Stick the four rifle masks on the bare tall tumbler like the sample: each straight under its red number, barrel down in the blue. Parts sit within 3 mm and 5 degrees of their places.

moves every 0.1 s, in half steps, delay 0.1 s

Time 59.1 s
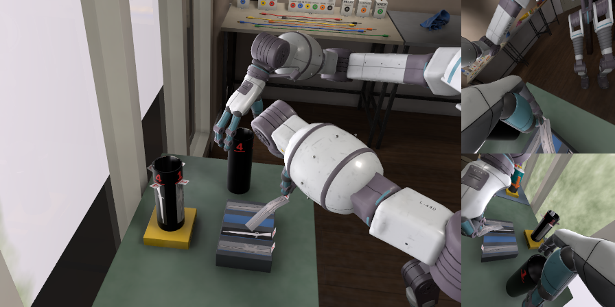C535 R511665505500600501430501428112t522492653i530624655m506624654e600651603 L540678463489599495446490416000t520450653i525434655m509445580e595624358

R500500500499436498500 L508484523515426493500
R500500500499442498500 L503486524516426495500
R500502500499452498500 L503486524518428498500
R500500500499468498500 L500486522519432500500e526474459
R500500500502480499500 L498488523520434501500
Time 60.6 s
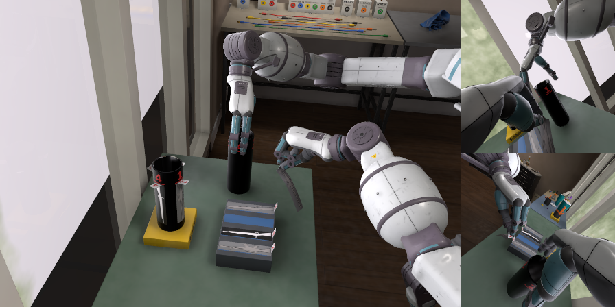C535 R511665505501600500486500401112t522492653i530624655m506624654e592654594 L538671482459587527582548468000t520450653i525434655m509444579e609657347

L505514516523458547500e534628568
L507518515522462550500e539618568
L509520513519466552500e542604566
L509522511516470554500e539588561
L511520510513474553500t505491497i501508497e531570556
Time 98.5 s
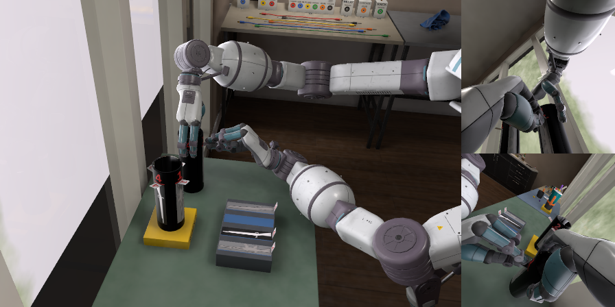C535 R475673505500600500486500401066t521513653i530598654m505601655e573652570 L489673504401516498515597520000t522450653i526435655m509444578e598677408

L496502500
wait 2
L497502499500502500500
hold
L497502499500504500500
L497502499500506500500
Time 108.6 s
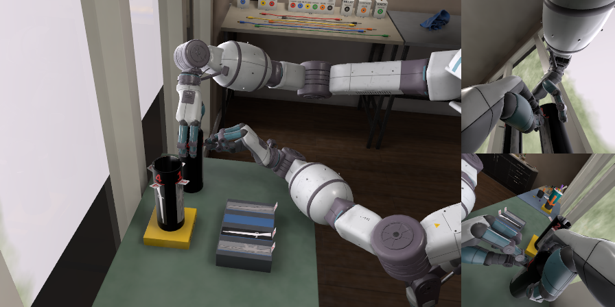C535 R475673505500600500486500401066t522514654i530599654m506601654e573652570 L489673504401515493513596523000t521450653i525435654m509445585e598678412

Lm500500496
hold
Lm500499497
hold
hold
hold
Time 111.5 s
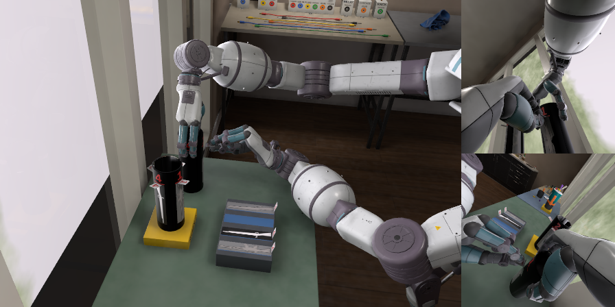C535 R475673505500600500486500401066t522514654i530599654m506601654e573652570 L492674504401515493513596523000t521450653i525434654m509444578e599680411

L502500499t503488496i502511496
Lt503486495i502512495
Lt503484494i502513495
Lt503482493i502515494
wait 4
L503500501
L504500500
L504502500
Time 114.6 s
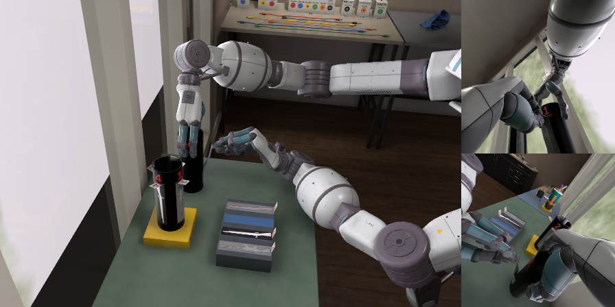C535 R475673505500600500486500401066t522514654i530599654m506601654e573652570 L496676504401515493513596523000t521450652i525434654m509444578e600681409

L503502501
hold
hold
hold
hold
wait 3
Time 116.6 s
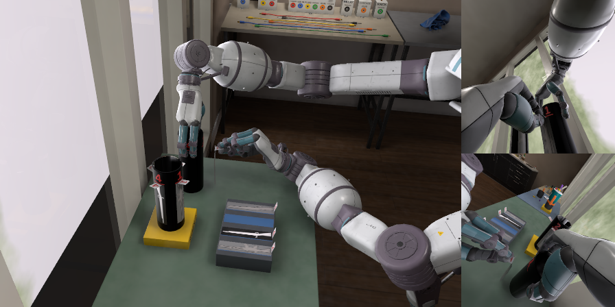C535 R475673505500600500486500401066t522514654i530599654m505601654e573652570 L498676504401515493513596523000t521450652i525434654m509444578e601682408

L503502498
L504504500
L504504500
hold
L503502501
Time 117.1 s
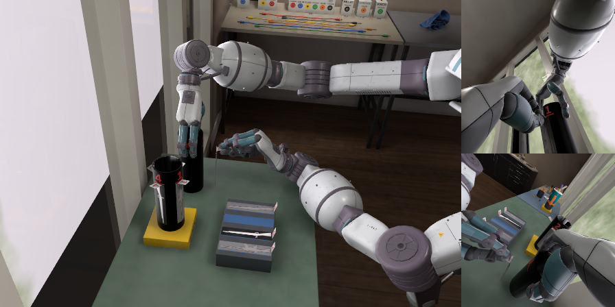C535 R475673505500600500486500401066t522514654i530599654m505601654e573652570 L499677504401515493513596523000t521450652i525434654m509444578e601683408

L504502500
L504504500
L503502501
L503502501
L503500501e497496499
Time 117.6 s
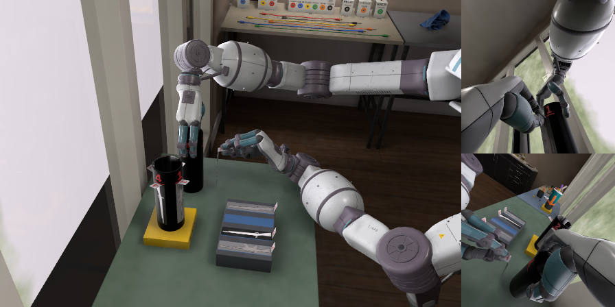C535 R475673505500600500486500401066t522514654i530599654m505601654e573652570 L500677504401515493513596523000t521450652i525434654m509444578e602683407

L503502498e496496498
L502500499
L503502501
L503500501
L504502500
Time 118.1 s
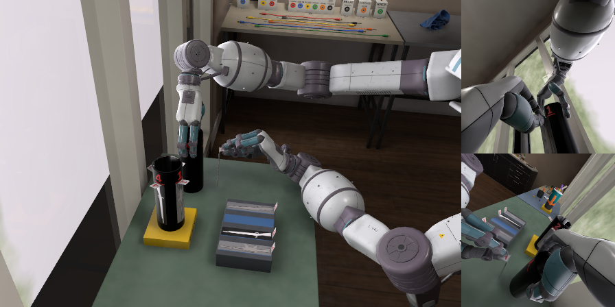C535 R475673505500600500486500401066t522514654i530599654m505601654e573652570 L501677504401515493513596523000t521450652i525434654m509444578e601683407

hold
L503502501
L503500501
L504500500
L504500500
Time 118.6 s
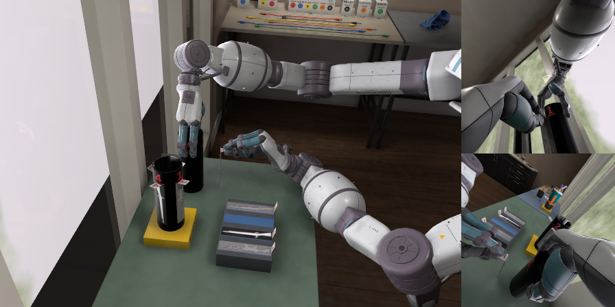C535 R475673505500600500486500401066t522514654i530599654m505601654e573652570 L502677504401515493513596523000t521450652i525434654m509444578e602683406

L503502501
L503502501
hold
hold
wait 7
L496498500
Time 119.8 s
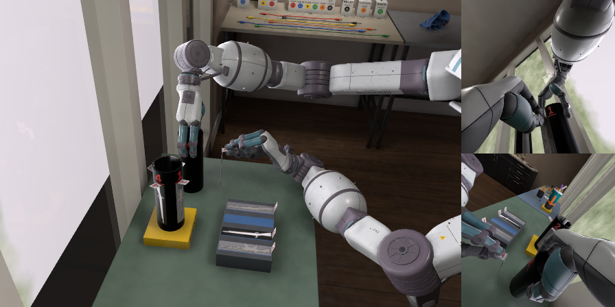C535 R475673505500600500486500401066t522514654i530599654m505601654e573652570 L503677503401515493513596523000t521450652i525434654m509444578e602684406

L490496499499502503500
L480492499496504505500
L473490498497504507500
L467488500497504507500
L465490501496504505500e487478501
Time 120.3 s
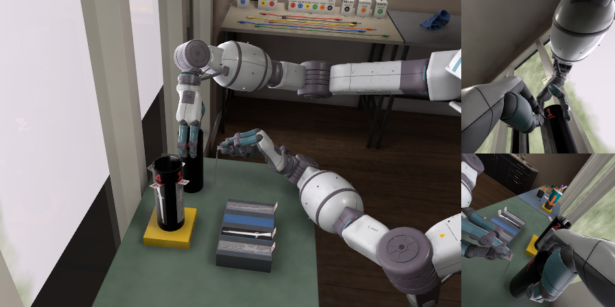C535 R475673505500600500486501401066t521514654i530599654m505601654e573652570 L499675503401512495510597521000t521450652i525434654m509444578e601682406

L468494499e488480503
L476498499500502500500
L484500501
L488500500
hold
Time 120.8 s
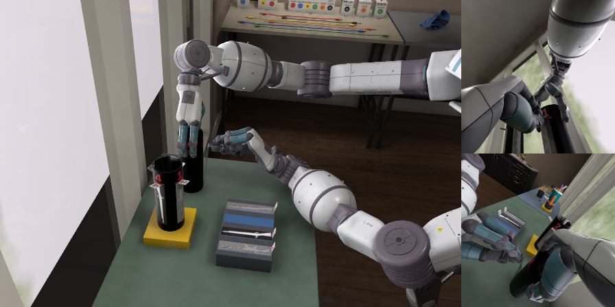C535 R475673505500600500486500401066t521514654i530599654m505601654e573652570 L493674503401510497509598519000t521450652i525434654m509444578e599678407

hold
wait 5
L497502502
L495502503
L492500503
L492500503500502500500
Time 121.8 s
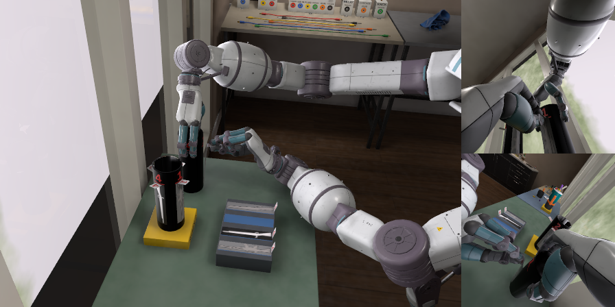C535 R475673505500600500486500401066t521514654i530599654m505601654e573652570 L492674504401510497509598519000t521450652i525434654m509444578e598678408

L492500503
L492502503
L491500501499500498500
L491500501
L493500500499500498500
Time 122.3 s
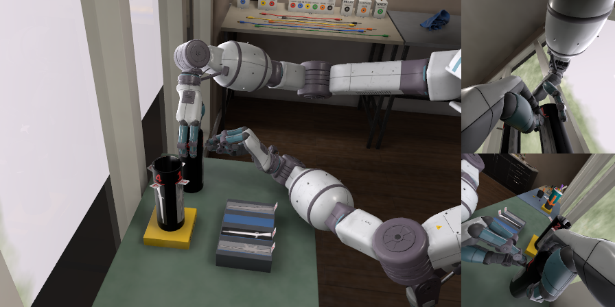C535 R475673505500600500486500401066t521514654i530599654m505601654e573652570 L490674504401510498509598519000t521450652i525434654m509444578e598678409

L494500502
L494502502501500497500
L496502500500500496500
L496502500t502493498i501507498
L494502499t502491498i501510497
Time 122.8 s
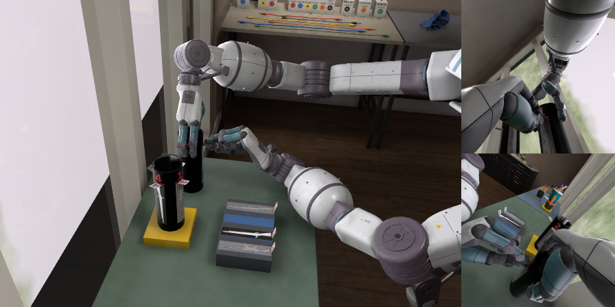C535 R475673505500600500486500401066t521514654i530599654m505601654e573652570 L489674504401512497511598519000t521449652i525433654m509444578e598677409

Rt501520498 Lt503490497i502511496
Lt503488496i502513495
Lt503486495i503515494
Lt503484494i503517493
hold
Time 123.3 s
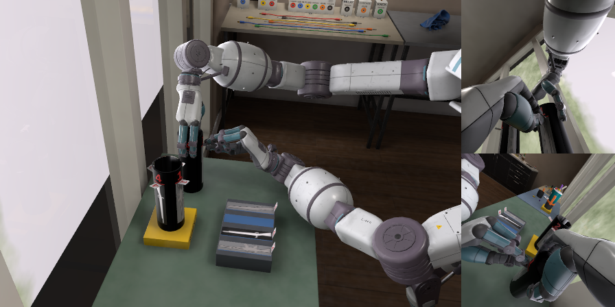C535 R475673505500600500486500401066t521514654i530599654m505602654e573652570 L488674504401513498512598518000t521449652i525434654m509444578e598677409

Lt503485494
hold
hold
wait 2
L497500499501500497500
L497500499500500496500
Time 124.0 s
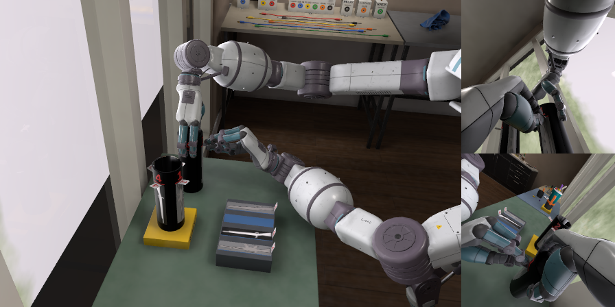C535 R475673505500600500486500401066t521514654i530599654m505602654e573652570 L488674504401513498512598519000t521449652i525434654m509444578e598677409

L498500501500500496500
Rt502520498 L498500501500500496500
L498500501500500496500t503487496i502513495
L498500501500500496500t503493498i501508497
Lt502495499i500506498
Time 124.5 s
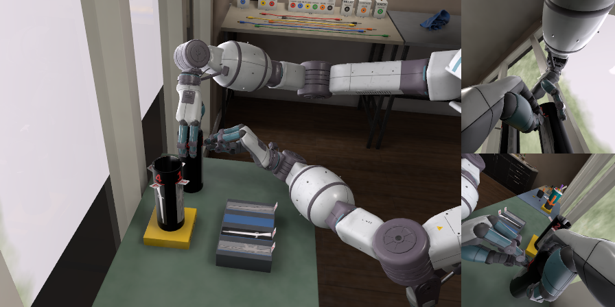C535 R475673505500600500486500401066t521514654i530599654m505601654e573652570 L488674504401517498516597518000t521449652i525434654m509444578e598677408

Lt503493498i501507498
Lt503491497i502509497
L497502499t503489496i502511496
Lt503487496i502513495
Lt503486495i502515494
Lt504484494i503516493
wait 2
L498500501501500497500
L498500501500500496500
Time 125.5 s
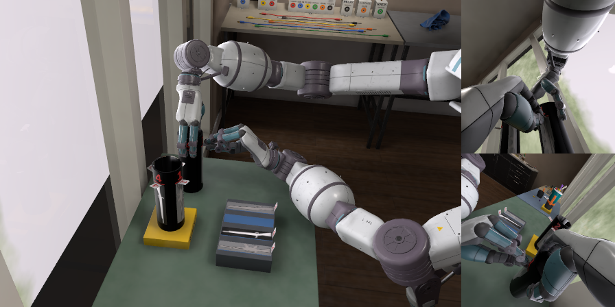C535 R475673505500600500486500401066t521514654i530599654m505601654e573652570 L488674504402517498517597518000t522449652i526434654m509444578e598677408

L498500501500500496500
L498500501500500496500t502490497i500511496e495492496
L498500501500500496500t503488496i501513495
L498500501498500494500t503486495i501514494
Lt503491497i501509497
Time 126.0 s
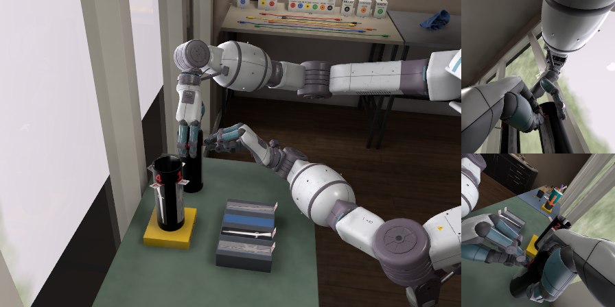C535 R475673505500600500486500401066t521514654i530599654m505601654e573652570 L488673504402521497520596518000t521449653i525434654m509444578e597676407

L499500498500500496500t503495498i501506498
hold
hold
L498502501
hold
hold
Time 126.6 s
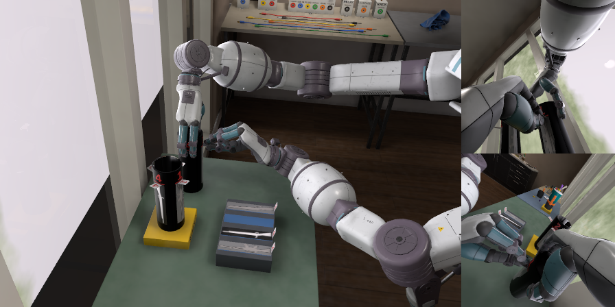C535 R475673505500600500486500401066t521514654i530599654m505601654e573652570 L488673504403524497523596518000t522450652i525434654m509444578e597676406

hold
Rt503520498m500492499
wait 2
Lt501497499i500503499
R500504500 Lt501500500i500501500
R500502500 Lt500501500i500499500
hold
Lt500501500i500499500
Lt500502500i500499500
Lt500505500i499495500m500500501
Lt500509500i498489499m500500502
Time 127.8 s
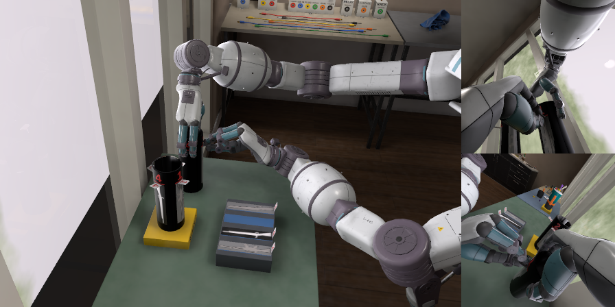C535 R475673505500600500486500401066t522514654i530599654m505601655e573652570 L488674504403524497523596518000t521452652i525431655m509444578e597676406

L503500498t500511501i498488500m500501509
L508500497i499489500m500501506
L515500498i499495501m500501509
Rt501520498 L522500498t500502500i500499500m500500506
L532498498501502497500i500501500m500500506
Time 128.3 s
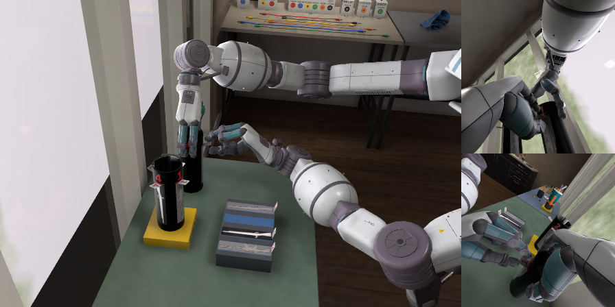C535 R475673505500600500486500401066t522514654i530599654m505601655e573652570 L491674504403524497523596518012t521463653i523417655m509446588e598677405

L538496497500504493500t500501500e505504471
L540490496497510481500i500501500m500500502e501494454
L538482497496518467500e500482436
R500502500500508500500 L534474497493530455500e494466421
R499502498500518500500 L532474498490538447500e489446412
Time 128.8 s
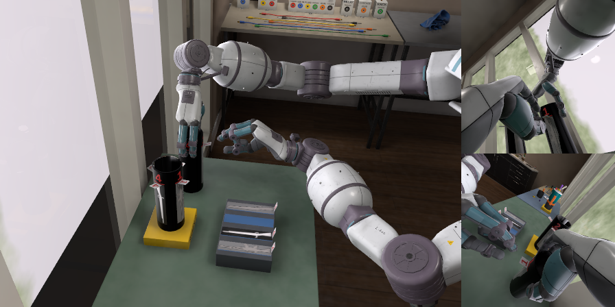C535 R475673505500600500485500401066t522514654i530599654m505601655e573652570 L501672504409541506541590513012t521464653i523419655m509446592e599676395

R499502498500532500500 L532476494486544445500e485422405
R498502497500546500500 L533482488482548445500e488416408
R496502498498558501500 L533488481478550450500
R496502498498566501500t500520498e531506544 L533496477478552455500
R496502498501568502500 L529500472478552462500e495388425
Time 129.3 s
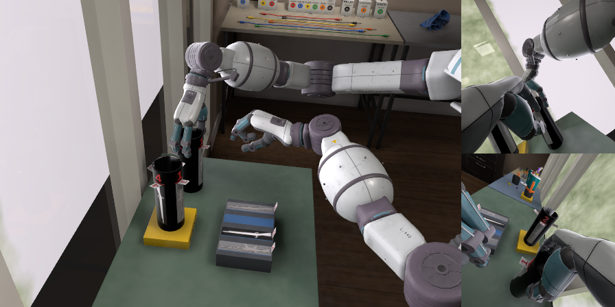C535 R475673504501600500450501414066t522514654i530599654m505602655e578654576 L511669502444579526575562476012t521464653i523419655m509446592e596658373

R496502498501568502500 L527506468478552469500
R496502498501564502500 L524512468479550475500
R496502498500556500500 L520512464480546480500
R496500500501552502500 L518514465481544481500e501390476
R496500500501550502500 L516514461481542486500e504428483
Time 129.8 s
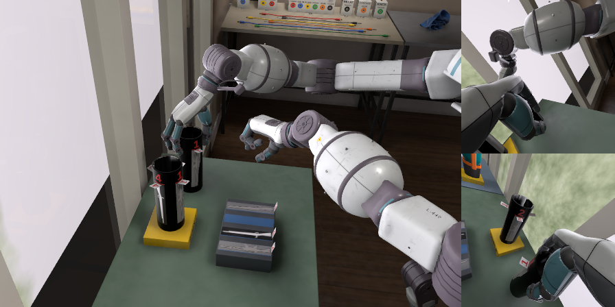C535 R474673503501600500411501454066t521514653i530599654m505602655e582654582 L520672494475593526566536434012t521464653i523419655m509446592e596629357

R496500500501550502500 L515516460484542489500e506458484
R496500498500550500500 L515518460483544492500e505482490
R496500498502546499500 L515518457481548493500e502502496
R497500499503542501500 L518520453480552494500e502514499
R497500499503540501500 L519522448481556496500e499526503
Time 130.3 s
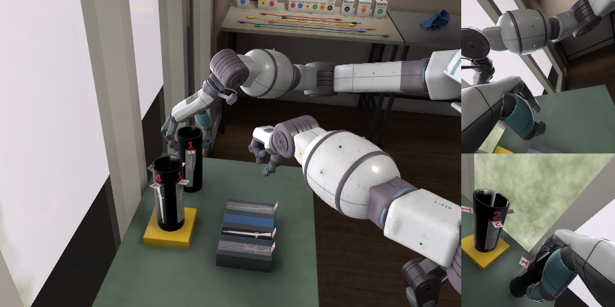C535 R473673504501600499400501496066t521514653i530599654m505602655e580655579 L526677484491598517536519408012t521464653i523419655m509446592e597619354

R497500499502532499500 L521524439480564499500e499534506
R499500498502520499500 L520528430479570501500e496532509
R500500500501510502500 L516526425481574503500e492522517
R500500500 L514522425482574505500e492512517
L511518424483574506500e492504517
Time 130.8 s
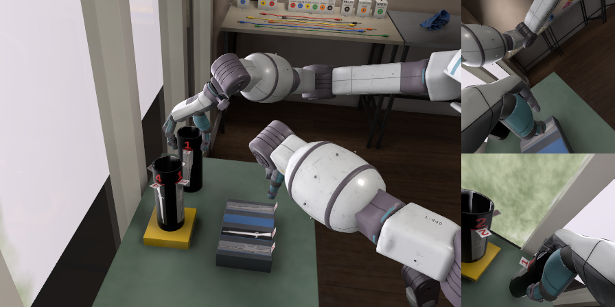C535 R472673504500600499401500517066t521514653i530599654m505602655e578656575 L531683466494600504477503403012t521464653i523419655m509446592e597626354

L510516423485574507500e493498514
L506512420487574509500e493492512
L503508420489574509500e494488509
L500504422491574508500e494486509
L497502426492572510500e498484501
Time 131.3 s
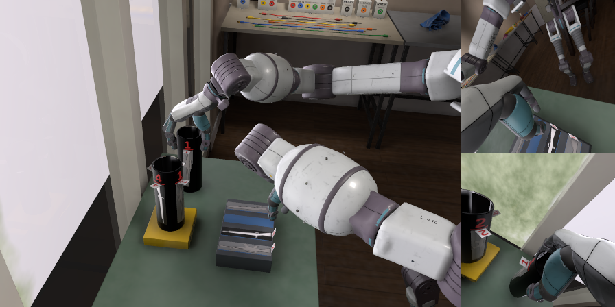C535 R472673504500600499401500517066t521514653i530599654m505602655e578656575 L534685446486599501422490439012t521464653i523419655m509446592e596626356

L495498432494566509500e501482497
L493496441494558506500e498482501
L494496457495542503500
L494498473495526503500
Rt502520498m501491498 L498500485497512502500
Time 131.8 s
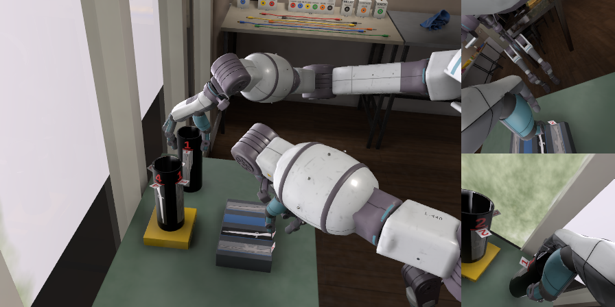C535 R472673504500600499401500516066t521514653i530599654m505602655e578656575 L533684432482598507403483484012t521464653i523419655m509446592e597622355

hold
L499502498
hold
hold
hold
hold
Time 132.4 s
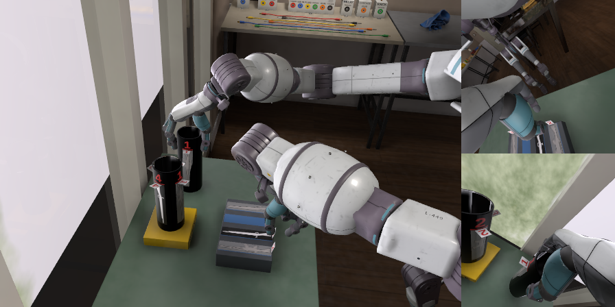C535 R472673504500600499401500516066t522514654i530599654m505602654e578656575 L533684431481598507402482487012t521464653i523419655m509446592e597622354

hold
hold
hold
L500498500
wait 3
R500502500t500514499i499492499m501494499 L500508500t500498500i500501500
Rt500504500i500498500m500498500 L498518501t500495500i500504500
Rt500499500i500501500m500501500 L497532502t500495500
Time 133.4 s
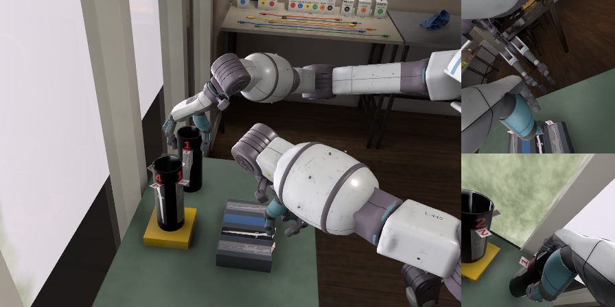C535 R472673504500600499401500516066t522514654i530599654m505602654e578656575 L533685431481598507402482487011t521464653i523419655m509446592e597622354

L492540503t500495500i500504500
Rt500499500i500501500m500501500 L492544503t500495500i500504500e495516510
Rm500501500 L491538501498500501500t500495500i500504500
Rt500497500i500503500m500503500 L496526500t500495500i501505500
Rt500493500i500509500m500507500 L498514501t500495500i501505500
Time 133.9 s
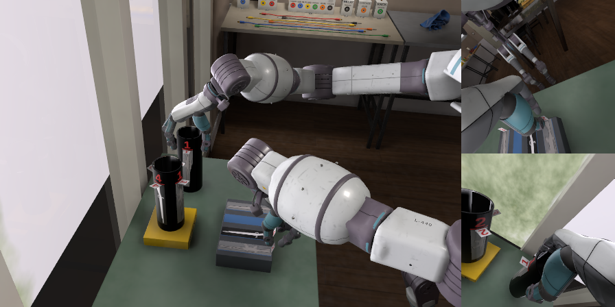C535 R472673504500600499401500516070t522511654i530601654m505604655e578656575 L531695431481598506402482487000t521456653i524426655m509446592e596626357

Rt500491500i500512500m500509500 Lt500495500i501505500
Rt500490500i500512500m501510500 L500502500t500495500i500505500
R500496500499500498500t500490500i500511500m501511500 Lt500500499i500505500
R500490500t500489500i500510500m500511500 Lt500498499
R500480500i500508500m500508500 Lt501494498i501503498
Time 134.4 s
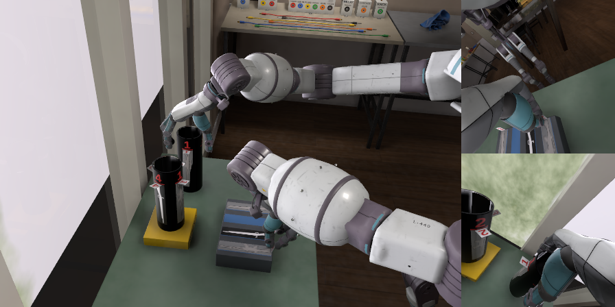C535 R472673504501600499401501517099t522498654i530618655m506618655e578656575 L530696432481598506403482487000t521453654i525433655m509446592e596627357

R500472500500496500500 Lt501489497i501507497m500500496
R499468503500488500500 Lt501488496i501508496
R500472504500480500500 Lt501487496i501509497m500500496
R501480509500468500500 Lt502486495i502510496m500500496
R501486509500456500500 Lt502485495i502511496m500500496
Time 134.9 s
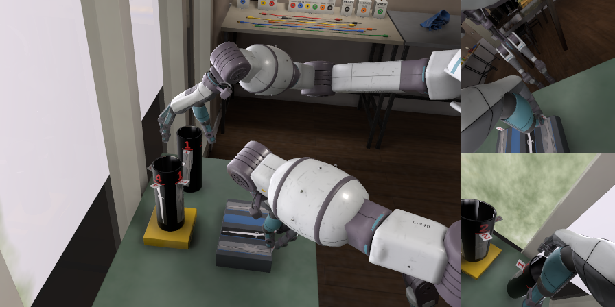C535 R472666504501600499400501506111t522492654i530624655m506624655e577653576 L530696432481598506403482487000t521451653i525435654m509446588e596628357

R501494509500446500500 Lm500500496
R502500506498440501500 Lm500500496
R502500503497440499500 Lm500500496
R501500502497440499500e504492509 Lm500500496
R502500499497438499500 L500498500
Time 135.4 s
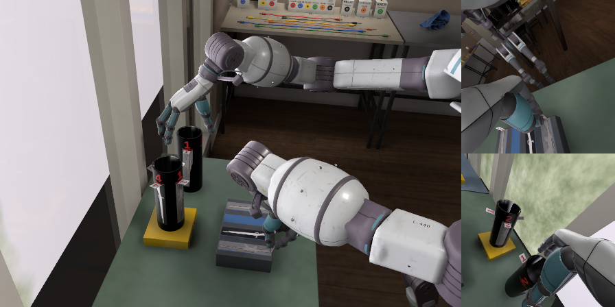C535 R473665506501600501410501457111t522492654i530624655m506624655e580652581 L530696432481598506403482487000t521451653i525435654m509446582e596628357

R501502502497438499500 L500496500m500499498
R500502500497438499500 L498494501
R500500500499440498500 L498494501
R502500499499440498500 L498492501
R503502501499440498500 L498492501t502490497i501506498m500499499
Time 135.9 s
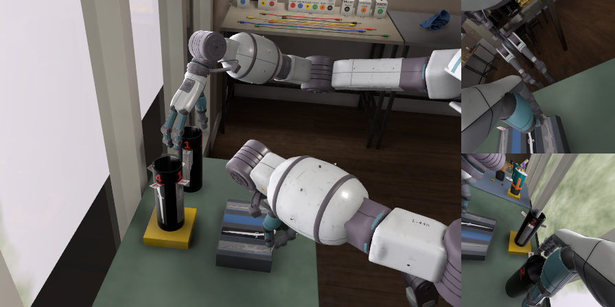C535 R473665506500600500446500416111t522492654i530624655m506624655e578650578 L530695432481598506402482487000t521450653i525435654m509445579e596627357

R503506501499446498500 L498490501t502491497i501505498
R500504500499454498500 L498488501t502489497i501506498
R500502500499468498500 L498486501t502491497i501505498
R500500500500480500500 L500484500t502489496i501507497
L500478500t502487496i501508497
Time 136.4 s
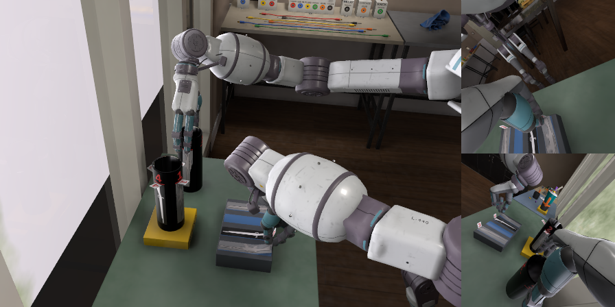C535 R473666506501600499484499401111t522492654i530624655m506624655e571648569 L529693432481598506402482487000t521451653i525435654m509444578e595626358

R503498501502498499500 L500472500t503484495i501509497
L501464502t503482494i501508497e497478502
L503458501e499474498
L500460500e501478497
L500478500t504484494i502510496e498490501
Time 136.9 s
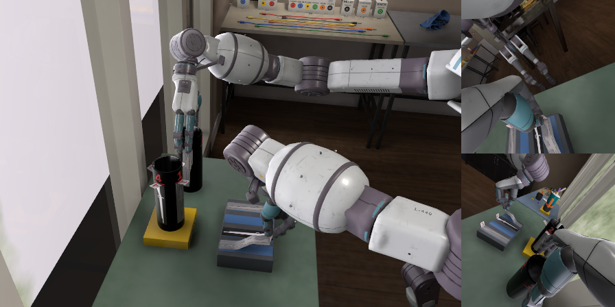C535 R473665506501600500487500401111t522492654i530624655m506624655e571647568 L529686432481598506402482487000t520450653i525435654m509444578e595623358

L496490500t504490497i501506498
L497498499t503494498i500502499
hold
hold
hold
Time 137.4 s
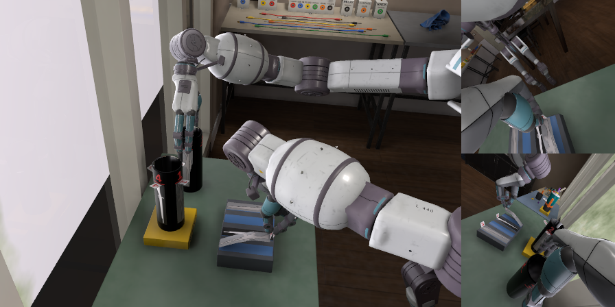C535 R473666506501600500487500401111t522492654i530624655m506624655e571648568 L528684432481598506402482487000t521450653i525433654m509444578e595621358

hold
Ri500498500m500499500 L500500504500492500500
Rt500503500i500495500m500496500 L502498511501482497500
Ri500495500 L504496517501466497500
Ri500495500m500495500 L505494526501450497500e505502490
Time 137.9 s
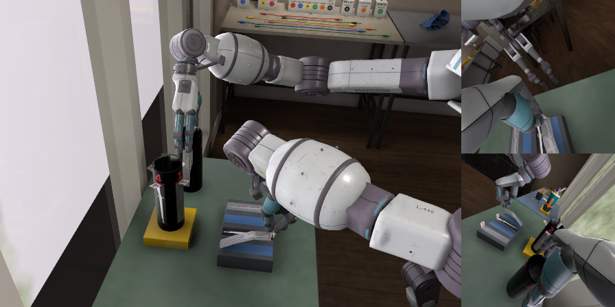C535 R473666506501600500487500401106t522494654i530620655m506622655e571648568 L529683433481598505404483479000t521450653i525433654m509444578e595622358

R500500500t499503500i500495500m500495500 L504492533501436494500t503493498i500504499m500501500e507500486
Ri500495500m500495500 L503488538503428493500t504491497i501506498e510502482
Rt500503500i500495500m500495500 L504488543503424493500t504490497i501507498e512504478
Rt500502500i500495500m500495500 L502486544506424494500t504488496i502509497e513504475
Rt500502499i500495500m500495500 L500486548508424495500t504487496i502510497e515498471
